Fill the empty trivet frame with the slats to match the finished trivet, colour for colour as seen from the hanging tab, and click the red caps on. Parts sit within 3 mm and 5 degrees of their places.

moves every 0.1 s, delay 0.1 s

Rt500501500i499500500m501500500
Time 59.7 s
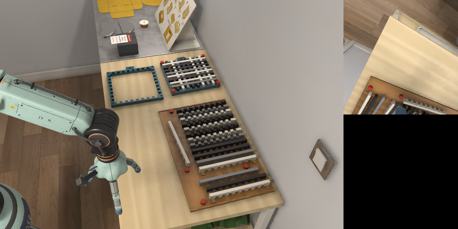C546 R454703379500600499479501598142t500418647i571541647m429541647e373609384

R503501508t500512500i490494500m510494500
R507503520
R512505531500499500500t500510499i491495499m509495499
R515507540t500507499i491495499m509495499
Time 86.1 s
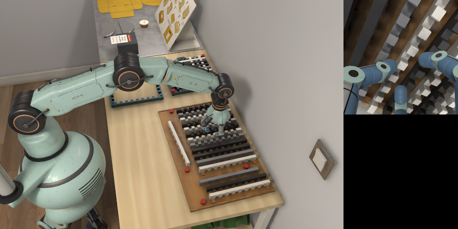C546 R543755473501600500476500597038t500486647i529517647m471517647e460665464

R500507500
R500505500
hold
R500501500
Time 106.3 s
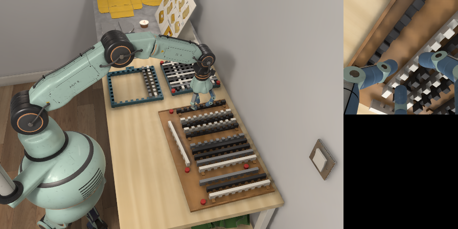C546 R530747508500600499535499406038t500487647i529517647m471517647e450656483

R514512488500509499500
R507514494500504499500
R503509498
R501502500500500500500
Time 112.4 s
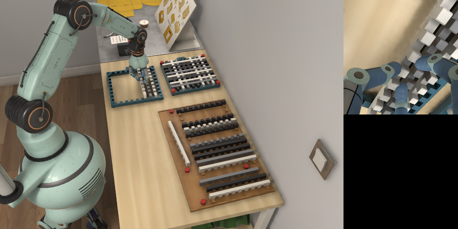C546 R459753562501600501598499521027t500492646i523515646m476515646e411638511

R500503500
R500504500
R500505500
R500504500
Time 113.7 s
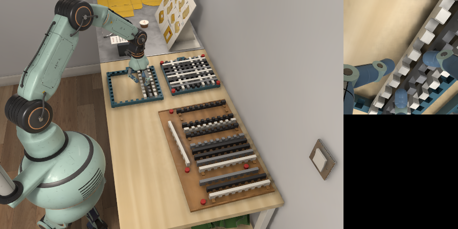C546 R459756562501600501598499521048t500483645i534520646m466520645e412639512

Ri489496501m511495501
Ri487496501
Rt500501500i491497500m502499500
Ri501500500m497501500
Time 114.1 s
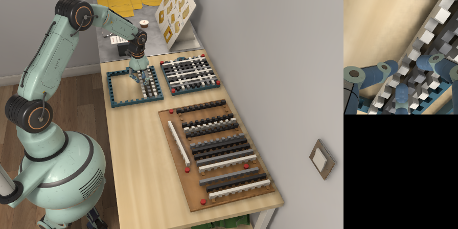C546 R459756562501600501598499521031t500488646i523517647m475516646e412639512

Ri505502500
Ri506502500
hold
R501494500
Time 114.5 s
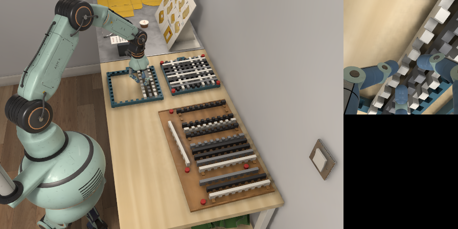C546 R459756562501600501598499521035t500488646i526517647m472517646e412639512

R502483499
R507479495500504500500
R517483490500511500500i501500500m499500500
R525488486500516501500t500499500i502499500
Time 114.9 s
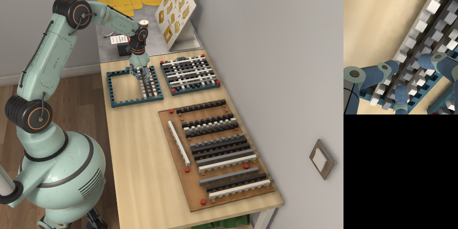C546 R461749560501600501599499517036t500488646i527518647m472517646e411636510

R530492483500518501500
R531494482500518500500
R531496482499519500500
R530497483499519500500
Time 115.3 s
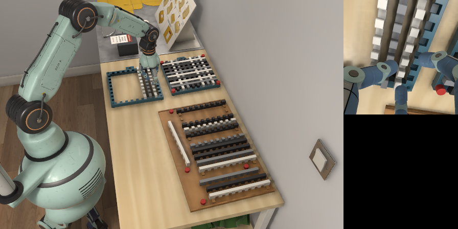C546 R476745552500600500599500486038t500487646i529517647m471517646e419637504

R531499483500519500500
R531500482500518499500
R530500483500518499500
R529500483500518500500
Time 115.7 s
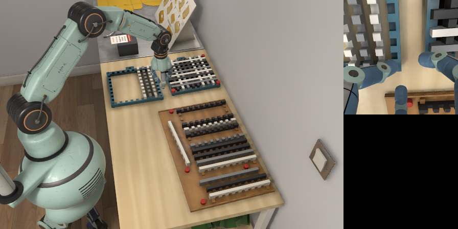C546 R487745545501600500593499463038t500487646i529517647m471517646e424639502

R531500482500519500500
R531500482499519500500
R530500483499518500500
R530501483500518499500
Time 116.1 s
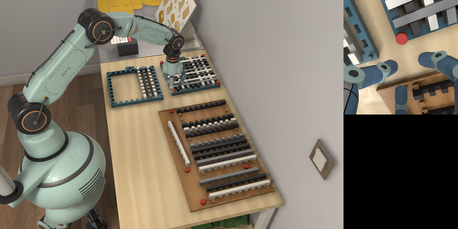C546 R500745537500600500579500438038t500487646i529517647m471517646e432643498

R531500482500519499500
R531500482500518500500
R530502483500518500500
R530503483500518499500
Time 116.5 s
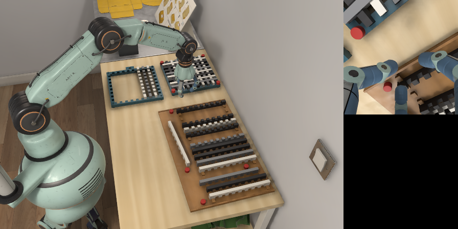C546 R513745529500600500558500419038t500487646i529517647m471517646e440649494

R530503483500518499500
R529504484500518500500
R528505484500517500500
R522508487499513499500
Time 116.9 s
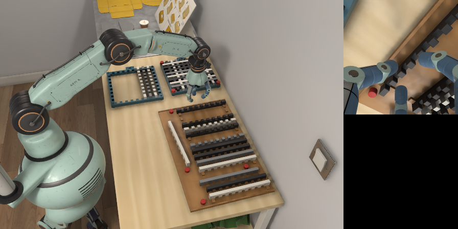C546 R526747521500600500534500406038t500487646i529517647m471517646e448658490

R514513492499508499500
R507513497500504500500
R502507499
hold
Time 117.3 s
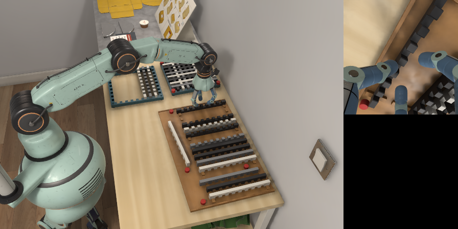C546 R531751518500600499524499403038t500487646i529517647m471517646e453667487

hold
R500505500
R501510500500501499500
R501511500
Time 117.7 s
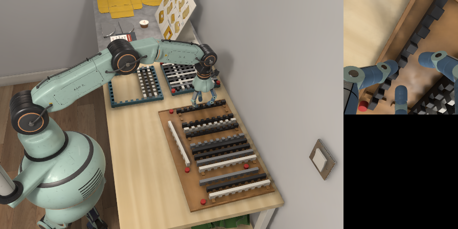C546 R531753518500600499524499403038t500487646i529517647m471517646e453667487

R500509500500500500500
R500507500
R500505501
hold
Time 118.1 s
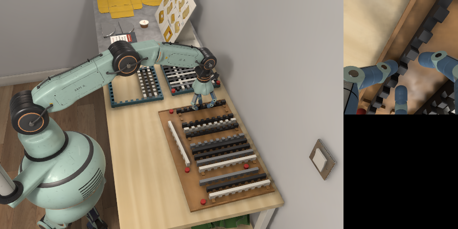C546 R531757518501600499523499403038t500487646i529517647m471517646e453669488

R500501500
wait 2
Rt500505500i495497499m504497500
hold
Ri496498500m504497500
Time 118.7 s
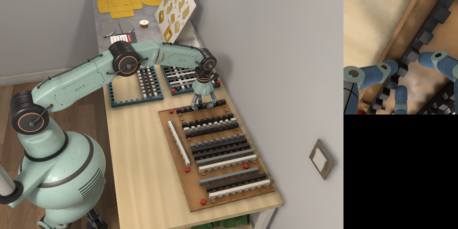C546 R531757518501600499523499403036t500488646i528516647m472517646e454669488

Rt500504500i497498500m503498500
Rt500506499i496497500m504496500
Rt500507499i495495500m505495500
Rt500508497i495494499m506494499
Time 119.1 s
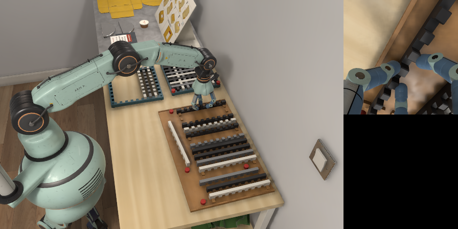C546 R531757518501600499523499403029t500491648i524515647m475515648e454669488

Rt500508495m506493497
Rt500509494i496493497m505493496
hold
hold
hold
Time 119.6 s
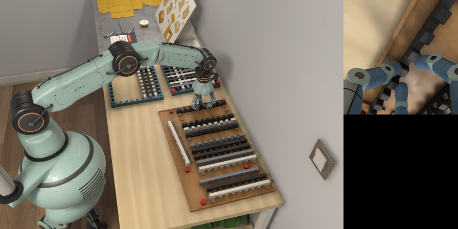C546 R531757518501600499523499403027t500491647i523515647m477515646e454669488

R500489500
R498479501500499500500
R491474505500495500500
R482476509500490500500
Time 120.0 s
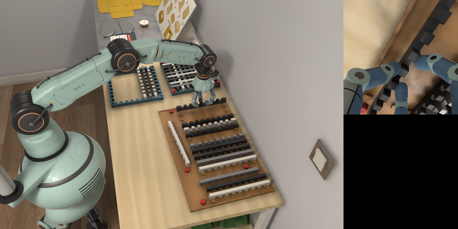C546 R531751519501600499525499403027t500491647i523515647m477515646e453667488

R473483514500485500500
R467490517500482500500
R466495517500482501500
R465496518500481501500
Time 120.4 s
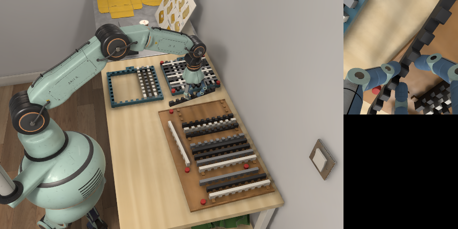C546 R519745525501600500546499411027t500491647i523515647m477515646e445654491

R465498517500481501500
R465499518500480500500
R465500518500480500500
R465500518500481501500
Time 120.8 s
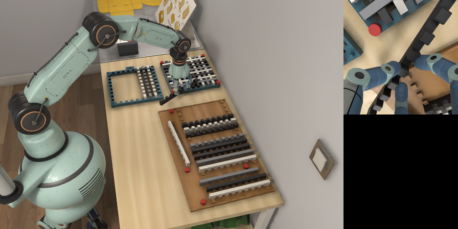C546 R502745534501600500573499431027t500491647i523515647m477515646e434643496

R466499517500481501500
R466500517500481500500
R465500518500481500500
R465500518500481501500
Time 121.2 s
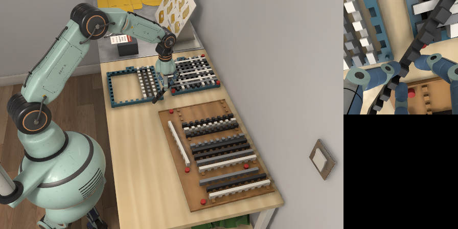C546 R489745541501600500587499451027t500491647i523515647m477515646e427639499

R466500518500481501500
R466500517500481500500
R465500518500481500500
R465501518500480501500
